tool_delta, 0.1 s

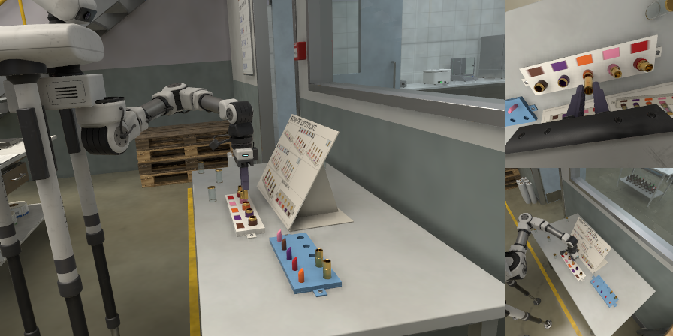R -48 364 1158, 0 100 0, -17 0 99, 16. Base. Camera 459, -2 26 97, 100 7 0

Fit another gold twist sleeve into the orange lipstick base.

R500499503500500500484 B500500500
